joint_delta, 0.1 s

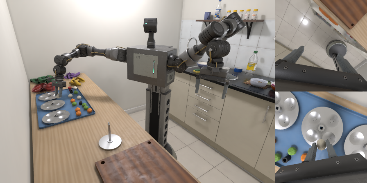R joints 109 71 -122 85 -59 7 -87, 531 -584 76, 30 7 -95, 21 -98 -1, 31. L joints -8 133 8 106 -73 40 119, 388 528 320, 0 0 -100, 0 -100 0, 110. Torso joints 737. Base. Camera 1187 655 643, -76 -52 -39, -57 82 0

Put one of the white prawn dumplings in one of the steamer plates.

R484485492376505550432498 L500500500500500500500500 B500500500
